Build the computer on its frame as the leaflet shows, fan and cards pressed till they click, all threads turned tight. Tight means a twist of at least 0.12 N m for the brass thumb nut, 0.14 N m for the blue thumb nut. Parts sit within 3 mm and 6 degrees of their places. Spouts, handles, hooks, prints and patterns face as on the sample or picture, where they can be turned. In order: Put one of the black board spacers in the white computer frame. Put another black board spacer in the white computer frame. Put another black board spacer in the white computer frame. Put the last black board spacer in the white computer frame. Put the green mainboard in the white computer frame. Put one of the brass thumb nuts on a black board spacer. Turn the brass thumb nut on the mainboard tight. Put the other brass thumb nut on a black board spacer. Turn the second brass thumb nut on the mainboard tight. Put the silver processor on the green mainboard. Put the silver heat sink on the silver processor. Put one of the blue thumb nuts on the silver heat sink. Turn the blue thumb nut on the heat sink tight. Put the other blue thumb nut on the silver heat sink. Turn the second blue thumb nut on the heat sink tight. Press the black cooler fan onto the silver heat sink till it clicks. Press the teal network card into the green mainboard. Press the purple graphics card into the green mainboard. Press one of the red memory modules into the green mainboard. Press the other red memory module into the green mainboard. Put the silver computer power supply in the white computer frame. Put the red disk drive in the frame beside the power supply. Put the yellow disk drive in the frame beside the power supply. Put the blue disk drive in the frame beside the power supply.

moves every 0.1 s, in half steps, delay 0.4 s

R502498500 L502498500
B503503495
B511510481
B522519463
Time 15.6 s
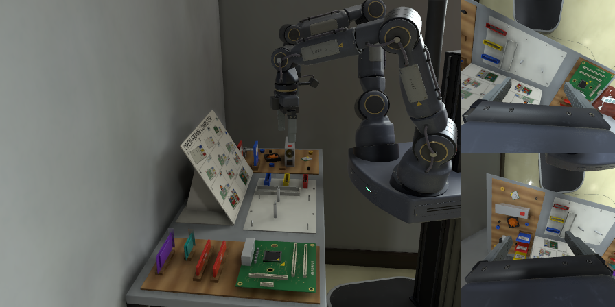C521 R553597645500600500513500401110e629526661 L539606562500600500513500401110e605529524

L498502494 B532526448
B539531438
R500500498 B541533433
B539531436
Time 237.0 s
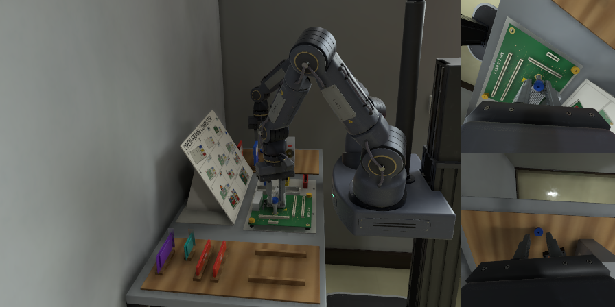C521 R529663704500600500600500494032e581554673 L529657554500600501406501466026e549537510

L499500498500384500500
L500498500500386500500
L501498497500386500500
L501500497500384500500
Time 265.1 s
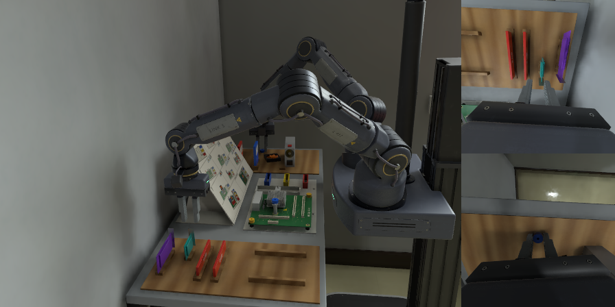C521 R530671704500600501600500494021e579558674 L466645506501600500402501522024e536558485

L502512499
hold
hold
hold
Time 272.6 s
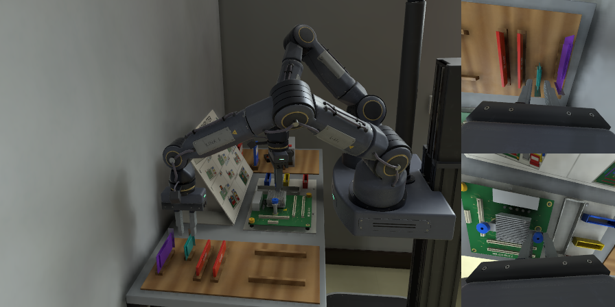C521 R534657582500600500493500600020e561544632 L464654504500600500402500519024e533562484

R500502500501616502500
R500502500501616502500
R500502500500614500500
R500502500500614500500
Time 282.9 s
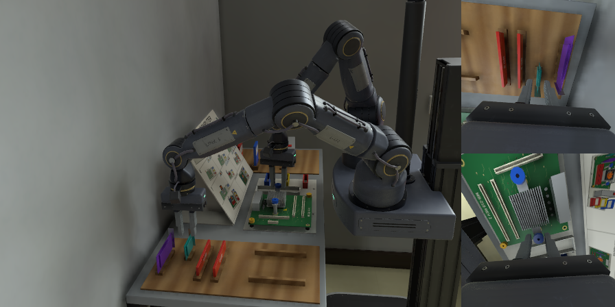C521 R534658582500600500408500538026e584538575 L464654504500600501402500519024e533562484

R503500501500386500500
R501498502500386500500
R503498501499386498500
R501498502499386498500
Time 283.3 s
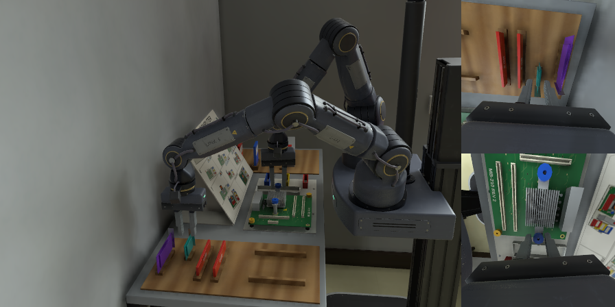C521 R534658582500600500400500492026e582537580 L464654504500600501402500519024e533562484

R503498501500384500500
R503498501500384500500
R503500501500384500500
R501500502500386500500
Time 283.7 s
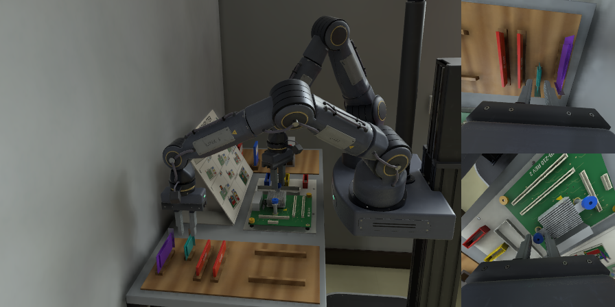C521 R534658582501600500438501422026e577534591 L464654504500600501402500519024e533562484

R503498501499384498500
R503498501499384498500
R502498499498384501500e483508537
R503500501498384501500
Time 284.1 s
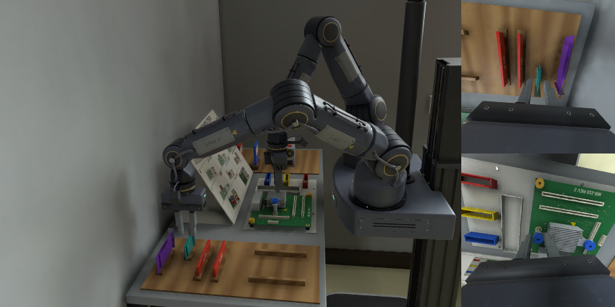C521 R534658582500600501516501401026e573534600 L464654504500600501402500519024e533562484

R503498501500384500500
R501498502500382500500
R500498500500384500500
R503500501500384500500
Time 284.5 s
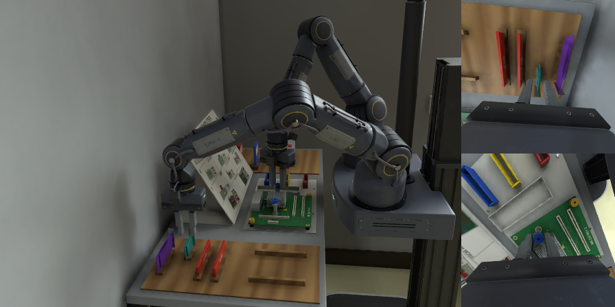C521 R534658581500600500583500445026e570535609 L464654504500600501402500519024e533562484

R503500501500386500500
R503500501500386500500
R503498501500384500500
R503498501500386500500
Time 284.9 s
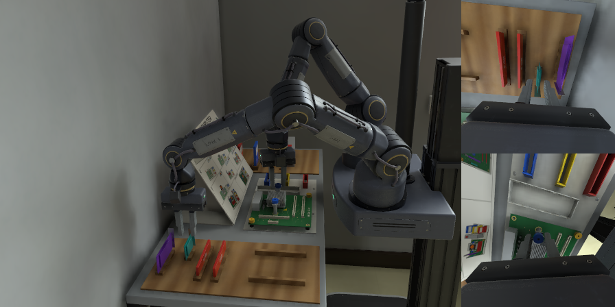C521 R534658582500600501597500525026e566537617 L464654504500600501402500519024e533562484

R503498501498382501500
R503500501500388500500
R503500501500404500500
R502500499500424500494
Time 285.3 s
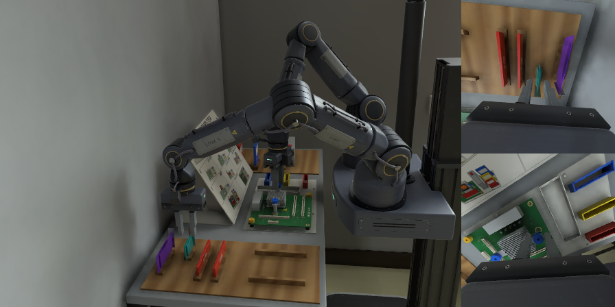C521 R534657582500600501547500588026e563541625 L464654504500600501402500519024e533562484

R503498501500454500500
hold
hold
R503500501500506500494
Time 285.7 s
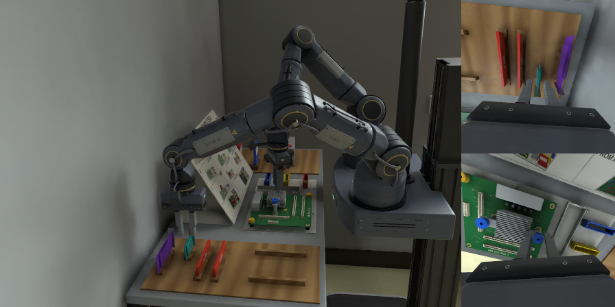C521 R534658582499600500474500597026e560545632 L464654504500600500402500519024e533562484

R503500501500530500500
R503500501500560500494
R503500501500588500500e511482471
R501500502500606500500
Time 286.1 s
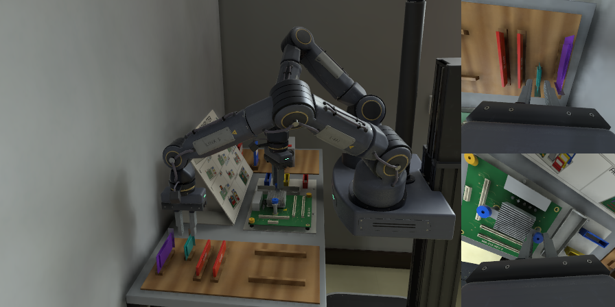C521 R534657582499600500462500592020e559546634 L464654504500600500402500519024e533562484

R501500502500612500500
R501500502500614500500
R501500502501616502500
R503500501501618502500
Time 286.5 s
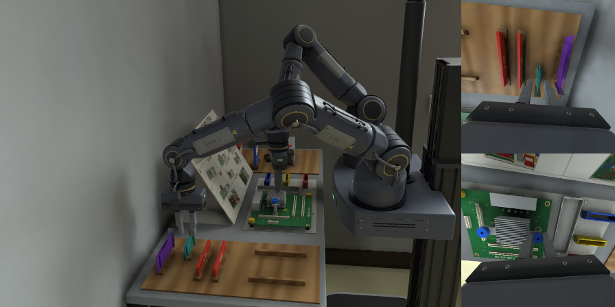C521 R534657582500600500509500600019e560544631 L464654504500600500402500519024e533562484

R503500501500616500500
R503500501500616500500
R503500501500616500500e516486454
R503500501500614500500
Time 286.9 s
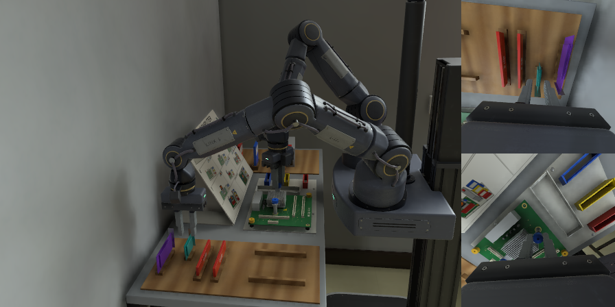C521 R534658582500600501579500561019e564540624 L464654504500600500402500519024e533562484

R503500501502616499500
R503500501502618499500
R503500501501616502500
R503500501501612502500
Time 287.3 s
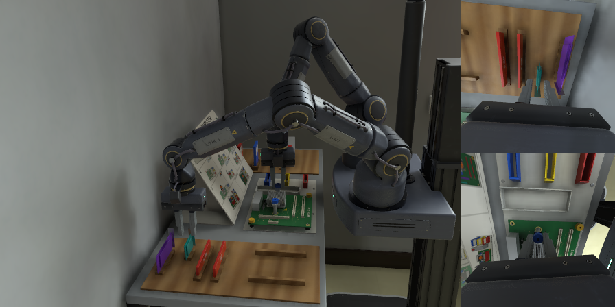C521 R534658582500600500599500483019e567536616 L464654504500600500402500519024e533562484

R503500501500614500500
R503500501500616500500
R503500501500616500500
R503500501500614500500
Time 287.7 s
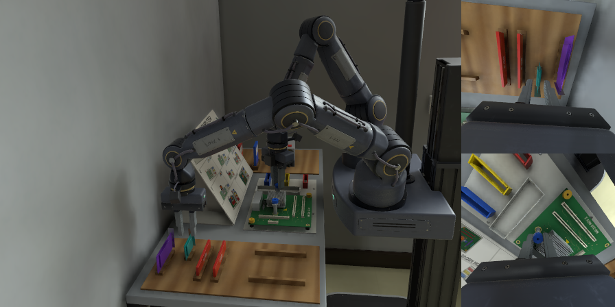C521 R534658582500600500554500416019e571534607 L464654504500600500402500519024e533562484

R503500501500614500500
R503500501500614500500
R503500501502616499500
R503500501502614499500
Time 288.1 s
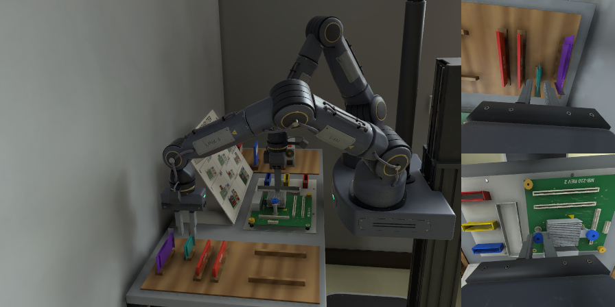C521 R534658582501600500473500404019e574534598 L464654504500600500402500519024e533562484

R503500501500616500500
R503500501500612500500
R503500501500598500500e518518447
R503500501500578500510
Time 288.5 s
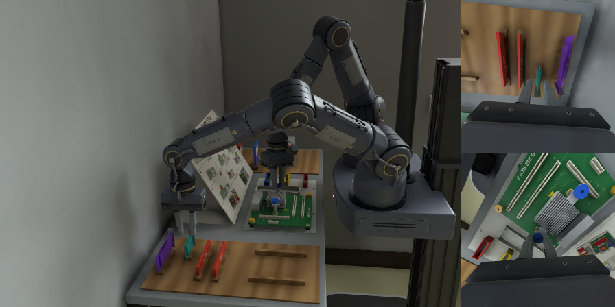C521 R534658582501600500411500454019e578534589 L464654504500600500402500519024e533562484

R503500501500544500507
hold
hold
hold
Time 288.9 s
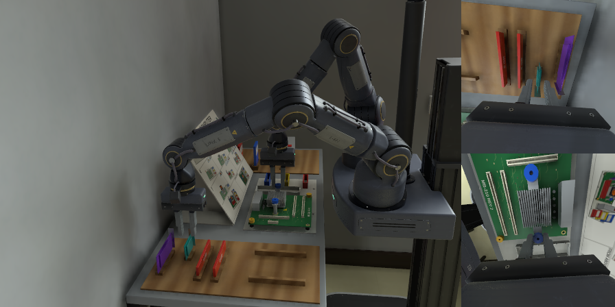C521 R534658582500600499404500526019e582537578 L464654504500600500402500519024e533562484

hold
hold
hold
hold
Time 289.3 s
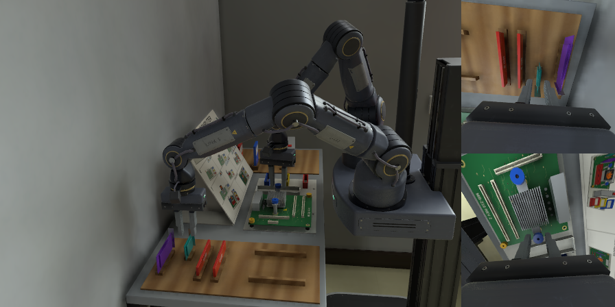C521 R534658582500600499408500539026e583538575 L464654504500600500402500519024e533562484

R500500500500472500500
R500500500500440500500
R501498502500414500500
R503498501500394500500
R503498501500386500500
R503500501498386501500
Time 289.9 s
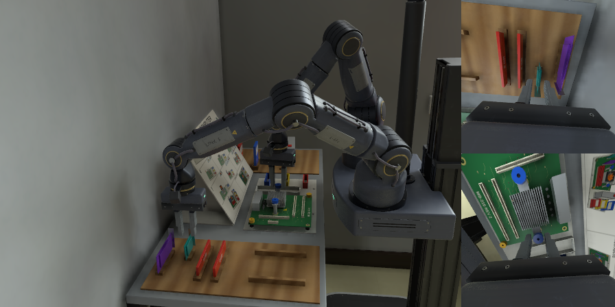C521 R534658581500600499405501531026e583538576 L464654504500600501402500519024e533562484

R503500501498386501500
R503498501500384500500
R503498501500384500500
R503498501500384500500
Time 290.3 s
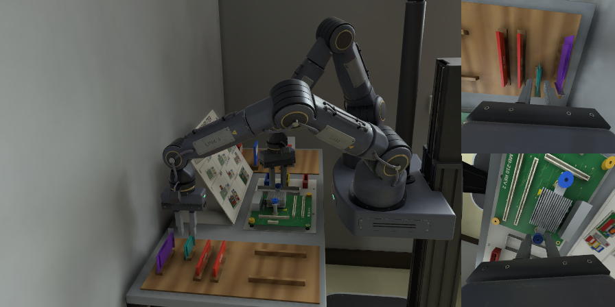C521 R534658581501600500408501462026e579535585 L464654504500600501402500519024e533562484

R503500501500386500500
R503500501500386500500
R503498501500384500500
R503498501500384500500
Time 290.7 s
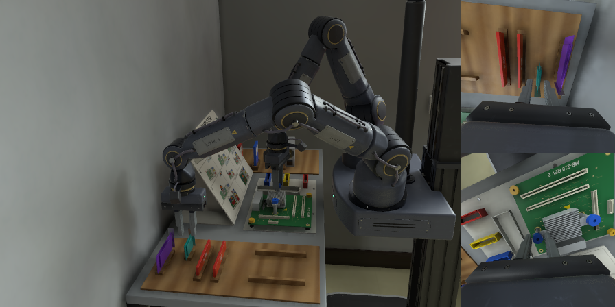C521 R534658581501600500466500406026e575534595 L464654504500600501402500519024e533562484

R503498501500386500500
R503500501500384500500
R501500502500386500500
R503500501500384500500
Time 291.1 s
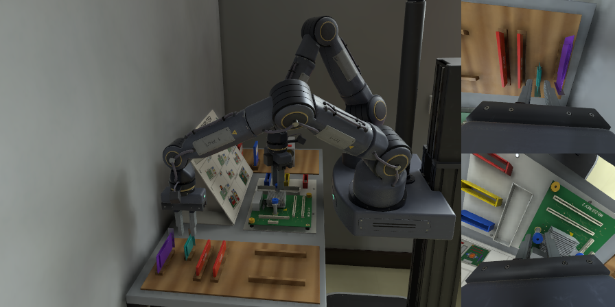C521 R534658581500600501547500412026e571534605 L464654504500600501402500519024e533562484

R501498502500386500500
R503498501500388500500
R501498502500386500500e484514535
R503500501499384498500
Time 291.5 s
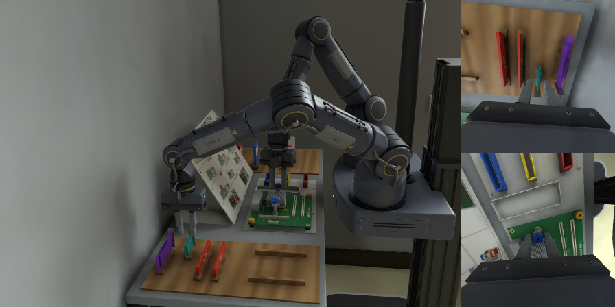C521 R534658581500600501597500474026e568536613 L464654504500600501402500519024e533562484

R503500501500384500500
R503500501500384500500
R503500501500386500500
R503498501500390500500
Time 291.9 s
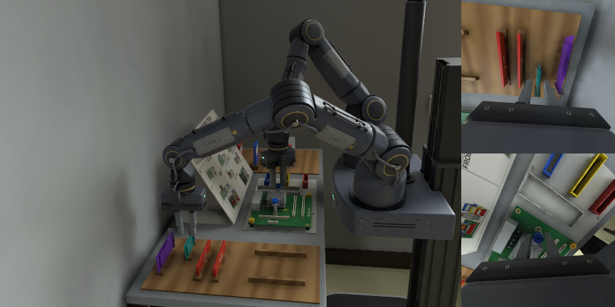C521 R534658582499600501584500554026e564539622 L464654504500600501402500519024e533562484

R503498501500402500500
R502498499500422500494
R502500499500456500500
hold
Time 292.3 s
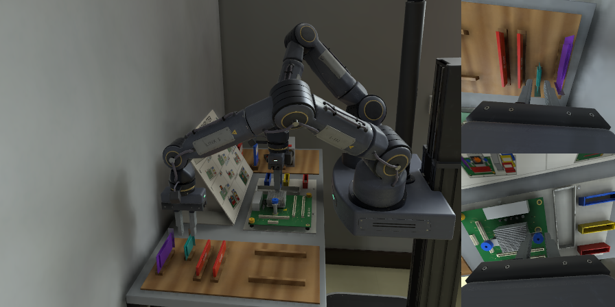C521 R534658582500600501517500598026e561543629 L464654504500600501402500519024e533562484

hold
R503498501497506499494
R503498501498530501500
R502498499500558500494
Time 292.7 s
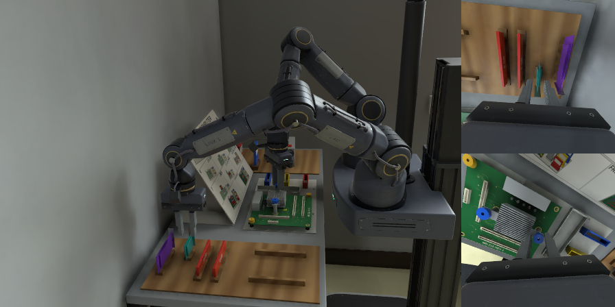C521 R534658581499600500462499593026e559546634 L464654504500600500402500519024e533562484

R503498501500588500500
R503500501500606500500
R503500501500612500500
R502500499500616500500
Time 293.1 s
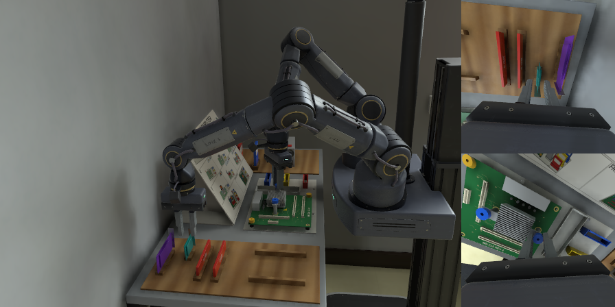C521 R534658582500600500469500595020e559546634 L464654504500600500402500519024e533562484

R502500499500616500500e517480456
R502500499500616500500
R502500499500616500500
R502500499500614500500
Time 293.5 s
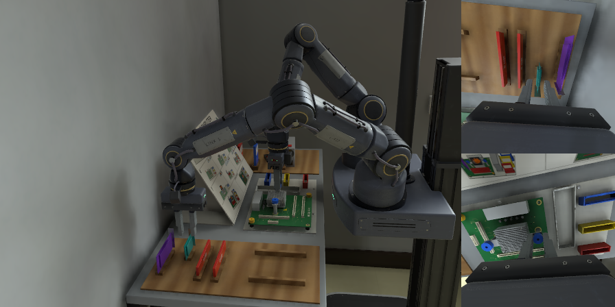C521 R534658582500600500538500593019e561542628 L464654504500600500402500519024e533562484

R502500499500614500500
R502500499500616500500
R502500499500616500500
R502500499502616499500
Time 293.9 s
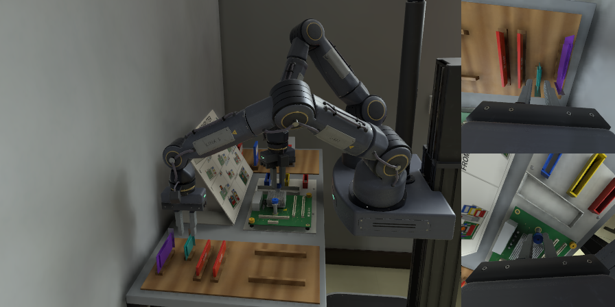C521 R534658582500600500594500534019e565538619 L464654504500600500402500519024e533562484

R502500499502616499500
R502500499500614500500
R502500499501614502500
R502500499501616502500
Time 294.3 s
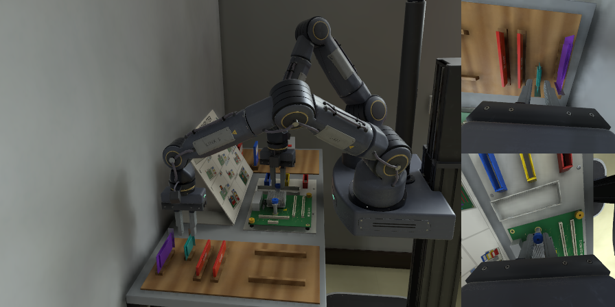C521 R534658582500600500589500454019e569536612 L464654504500600500402500519024e533562484

R502500499501616502500
R502500499500616500500
R502500499500614500500
R502500499500618500500
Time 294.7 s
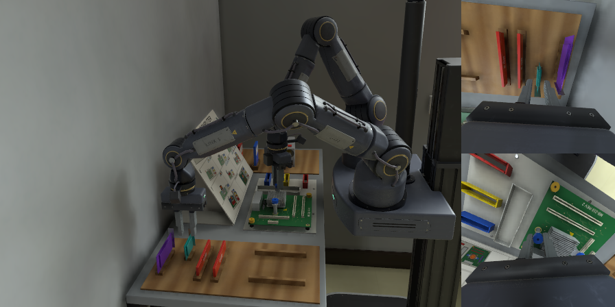C521 R534658582501600500526500403019e572534603 L464654504500600500402500519024e533562484

R502500499500616500500
R502500499500614500500e521510442
R502500499500616500500
R502500499502612499500
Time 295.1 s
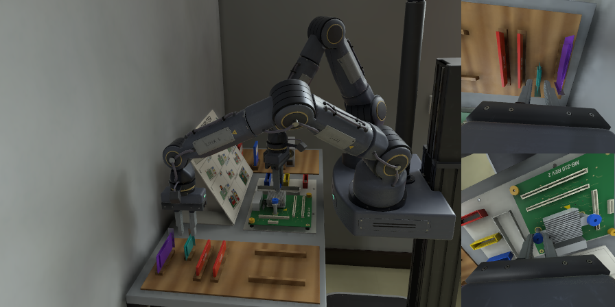C521 R534658582501600500446500416019e576534594 L464654504500600500402500519024e533562484

R502500499502598499500
R502500499501576502510
R502500499501544502507
R502500499500514500500
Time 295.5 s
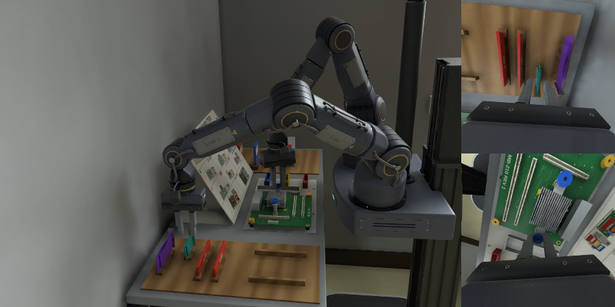C521 R534658582501600499401500483019e580536583 L464654504500600500402500519024e533562484

R503500501
hold
hold
hold
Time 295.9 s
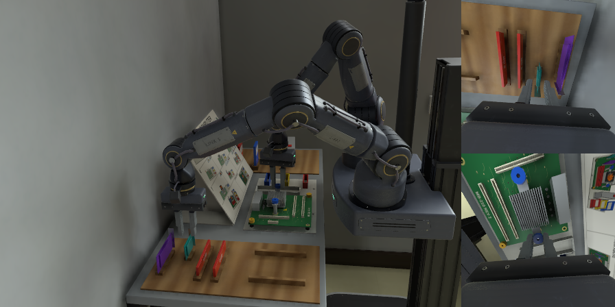C521 R534658581500600500408500538022e583538575 L464654504500600500402500519024e533562484

hold
hold
R503498501500482500500
R503498501500460500500
R503498501500430500500
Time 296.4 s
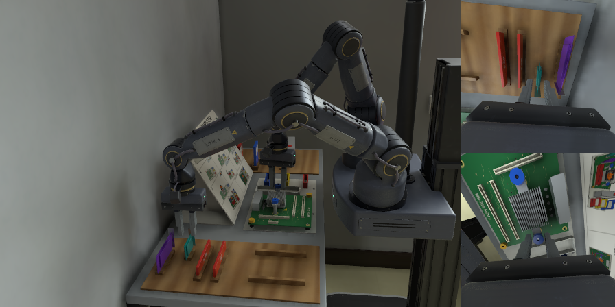C521 R534658581500600500408500539026e583538575 L464654504500600501402500519024e533562484

R503500501500404500500
R503500501498390501500
R503498501498390501500
R503498501500390500500
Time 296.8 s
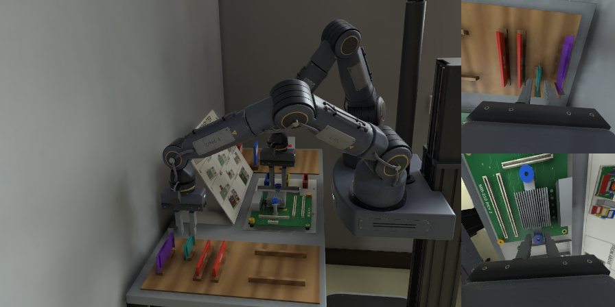C521 R534658581500600500402500521026e582538577 L464654504500600501402500519024e533562484

R503498501500390500500
R501498504500388500500
R501498504500388500500
R503500501500390500500
